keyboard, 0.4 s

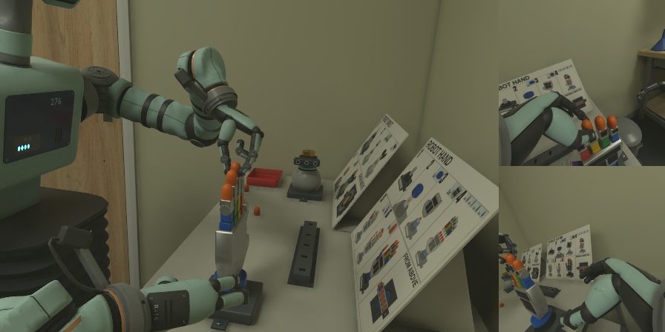R -46 259 408, 10 38 92, 99 -8 -7, 63, tips 12 1 104, 18 77 105, 3 77 105. L -14 168 601, -12 88 -46, -98 -2 22, 5, tips 14 -26 104, 16 -49 105, 6 -38 53. Base. Camera 411, 1 26 97, 100 -4 0

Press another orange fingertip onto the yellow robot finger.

L> w1 z3 thumb -1 17 5 index -2 -16 6
